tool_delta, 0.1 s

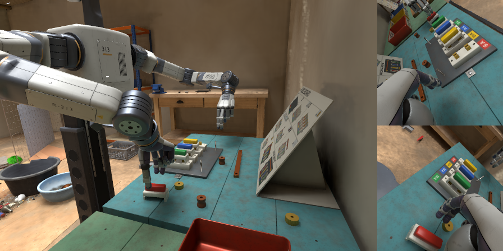R -105 269 505, -1 100 0, 21 0 98, 61, tips 15 9 125, 24 85 126, 6 85 125, -10 40 66, -21 39 59. L 150 240 942, 0 100 0, 36 0 93, 96, tips 15 12 123, 23 -102 126, 6 -106 125, -10 -40 66, -21 -39 60. Base. Camera 1138, -1 25 97, 100 5 0

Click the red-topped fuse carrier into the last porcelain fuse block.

R500500500500500500482t500510500i500488500m500488500r500500500l501500500 L500500500t500500500i500496498m500500500r500500499l500500500 B500500500
